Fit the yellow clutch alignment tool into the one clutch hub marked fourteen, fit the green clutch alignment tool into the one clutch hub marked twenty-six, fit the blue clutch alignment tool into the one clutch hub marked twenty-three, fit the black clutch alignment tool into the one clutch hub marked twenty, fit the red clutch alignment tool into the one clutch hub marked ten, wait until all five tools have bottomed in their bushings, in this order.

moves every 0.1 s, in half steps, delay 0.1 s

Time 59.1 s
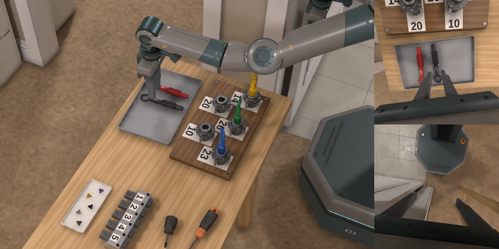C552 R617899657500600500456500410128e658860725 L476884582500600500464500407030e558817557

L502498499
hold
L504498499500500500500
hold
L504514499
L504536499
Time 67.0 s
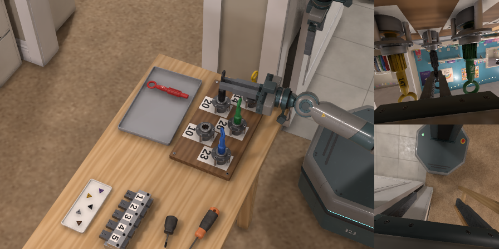C552 R617899657500600500456500410128e658859726 L528861572406500533467500406012e669868514

L502512501
L502512501
L502516501500500500500
L502516501
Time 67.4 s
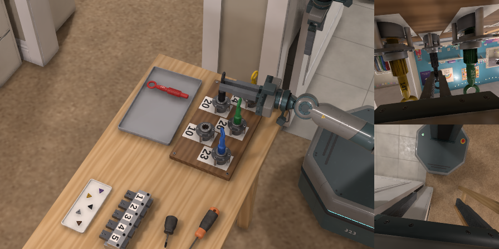C552 R617899657500600500456500410128e658859726 L529863572406499534466501406012e670869515

L502514501
L502520501
L502516501
L502510501
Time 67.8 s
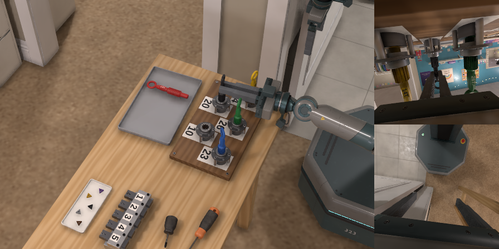C552 R617899657500600500456500410128e657859726 L529866572406499534466500406012e670869517

hold
L502498499
L501496498
hold
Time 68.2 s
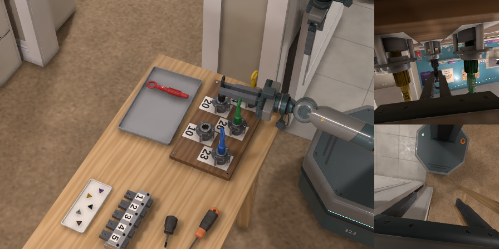C552 R617899657500600500456500410128e657859726 L529866572406500534466500406012e671870517

hold
L502496499499500502515
L502496499499500502509
L506496500
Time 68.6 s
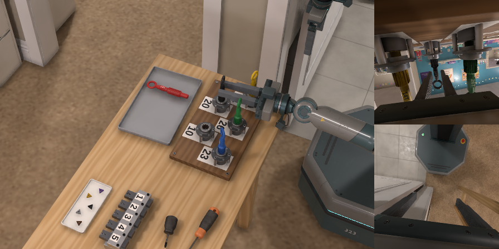C552 R617899657500600500456500410128e657859726 L528866572406499534466500406021e671869517

L523490494
L539480489
L545456484
L536432484
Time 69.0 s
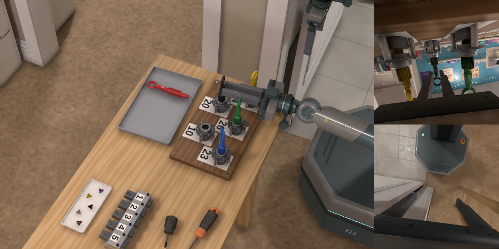C552 R617899657500600500456500410128e657859726 L534862570406499534466500406021e675868515

L512414493499498496500
L491412503497496491500
L473428513494490479500e407470442
L468450515488486469500e380470447
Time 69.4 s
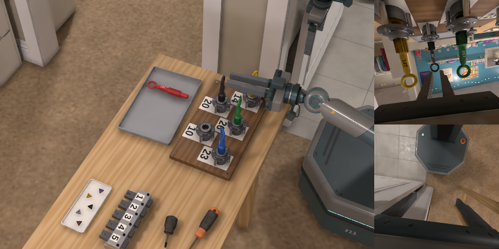C552 R617899657500600500456500410128e658859726 L532849570405507531469500405021e669863506

L466468517485484462500
L465480519484484455500
L460488521485484454500
L455492524486484452509
